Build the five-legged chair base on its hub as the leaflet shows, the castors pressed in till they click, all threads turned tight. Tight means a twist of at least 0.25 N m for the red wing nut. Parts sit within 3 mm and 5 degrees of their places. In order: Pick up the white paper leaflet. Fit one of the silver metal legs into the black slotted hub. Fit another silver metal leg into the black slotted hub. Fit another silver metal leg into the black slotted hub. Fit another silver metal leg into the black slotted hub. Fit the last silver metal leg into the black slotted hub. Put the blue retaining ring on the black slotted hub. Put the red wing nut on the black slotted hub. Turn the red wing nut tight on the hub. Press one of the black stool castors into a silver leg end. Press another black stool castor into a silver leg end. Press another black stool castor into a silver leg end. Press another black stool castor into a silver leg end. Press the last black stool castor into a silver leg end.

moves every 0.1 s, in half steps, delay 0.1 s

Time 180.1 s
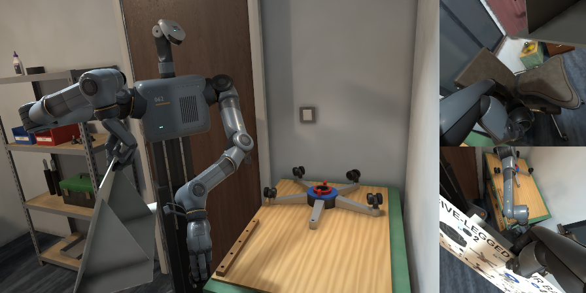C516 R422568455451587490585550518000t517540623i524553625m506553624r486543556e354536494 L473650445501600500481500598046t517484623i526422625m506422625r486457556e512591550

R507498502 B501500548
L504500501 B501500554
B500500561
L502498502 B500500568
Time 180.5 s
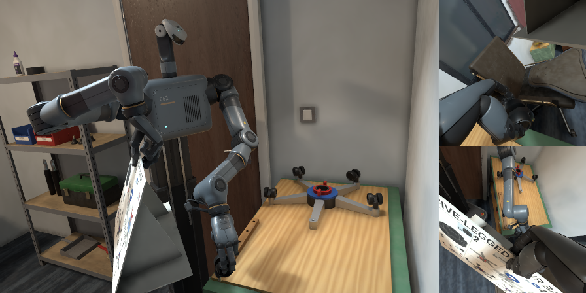C516 R444568454453586482581550531000t517540623i524553625m506553624r486543556e371536481 L495650452500600500467500594046t517484623i526423625m506422625r486457556e518591562

R500496504 B501500573
R502496504 B501500576
B501500579
B501500581
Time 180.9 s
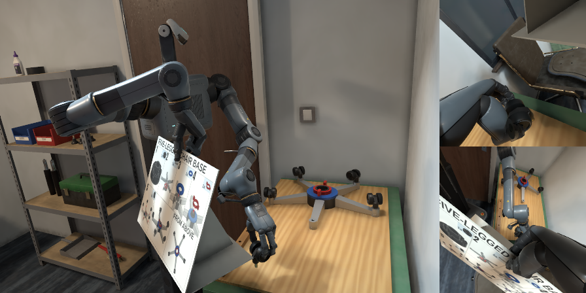C516 R475568458458586472572550548000t517540623i524553625m506553624r486543556e398536469 L525650468500600500447500585046t517484623i526423625m506422625r486457556e524591581

B501500582
B501500582
B501500579
B501499575
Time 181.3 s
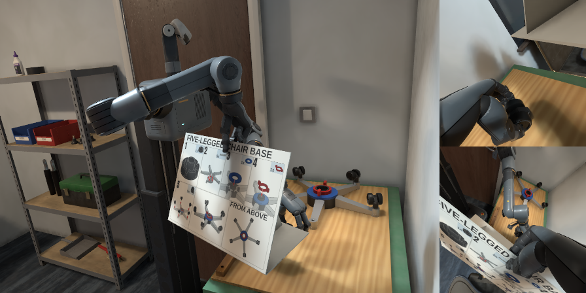C516 R507568471466586463558550564000t517540623i524553625m506553624r486543556e430536463 L554650493500600500428500569046t517484623i526423625m506422625r486457556e524591602

B501499570
B502499565
B502499558
B501499551
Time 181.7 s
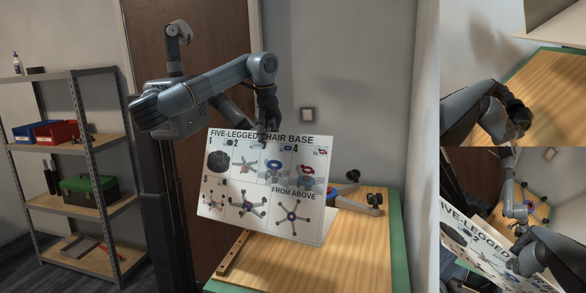C516 R531568488474586457544550575000t517540623i524553625m506553624r486543556e456536464 L572650519500600500415500553046t517484623i526423625m506422625r486457556e521591619

L498498499 B500499543
B501499533
R496496499 L496498499 B501499523
R495498496 L497498498 B501499514
